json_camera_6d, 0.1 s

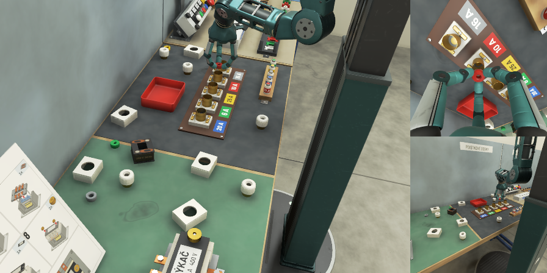R 47 -247 1375, -8 78 62, 4 62 -78, 21, tips 0 -19 151, 16 9 151, -16 9 151. Base. Camera 749, 8 -78 -62
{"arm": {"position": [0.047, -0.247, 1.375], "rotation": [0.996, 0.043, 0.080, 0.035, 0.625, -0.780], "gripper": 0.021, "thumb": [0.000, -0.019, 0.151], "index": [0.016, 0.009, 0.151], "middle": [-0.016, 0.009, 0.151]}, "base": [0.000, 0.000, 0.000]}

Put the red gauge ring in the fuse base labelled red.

{"arm": {"position": [0.048, -0.241, 1.382], "rotation": [0.996, 0.044, 0.074, 0.030, 0.628, -0.777], "gripper": 0.006, "thumb": [0.000, -0.014, 0.149], "index": [0.009, 0.005, 0.147], "middle": [-0.009, 0.005, 0.148]}, "base": [0.000, 0.000, 0.000]}
